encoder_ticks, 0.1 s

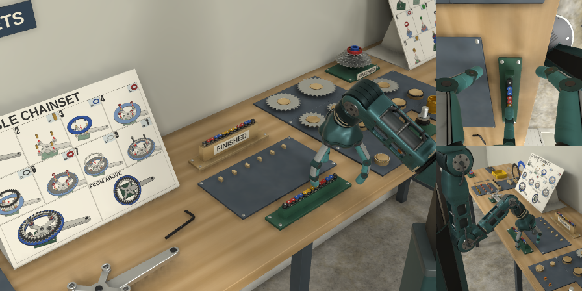R joints -55 -10 130 -22 -87 -143, 264 211 45, -3 7 -100, -97 -25 1, 106, tips 0 -61 153, 53 31 153, -53 31 152. Torso joints 749. Base. Camera -808 363 843, 82 9 -56, 9 -100 -3
1417,1936,3524,1800,1062,424,106,0,-61,153,53,31,153,-53,31,152,749,0,0,2048

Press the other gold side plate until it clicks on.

1371,1947,3512,1736,1031,436,107,0,-61,153,53,31,153,-54,32,157,748,0,0,2048
